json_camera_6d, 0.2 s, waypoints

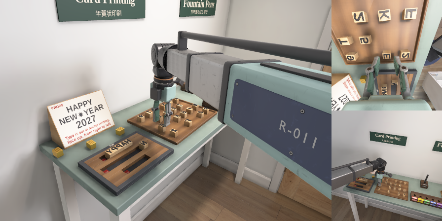R -14 32 793, -5 89 45, 79 31 -53, 36. Base. Camera 434, 5 -89 -44
{"arm": {"position": [-0.014, 0.032, 0.793], "rotation": [0.615, -0.325, 0.719, 0.787, 0.309, -0.534], "gripper": 0.036}, "base": [0.000, 0.000, 0.000]}

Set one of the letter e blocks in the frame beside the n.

{"arm": {"position": [-0.016, 0.045, 0.798], "rotation": [0.608, -0.328, 0.724, 0.793, 0.306, -0.527], "gripper": 0.036}, "base": [0.000, 0.000, 0.000]}
